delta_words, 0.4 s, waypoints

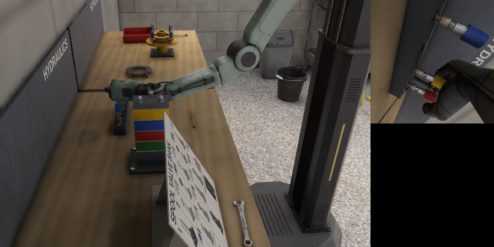R -261 628 1370, -21 19 96, -98 0 -21, 37, tips 19 28 149, 30 85 150, 8 84 150, -13 48 80. Base. Camera 733, 0 50 87, 100 -1 0

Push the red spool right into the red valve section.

R right 0 tipaway 0 close 12t500506500i500494500m500494500r500500500 B500500500
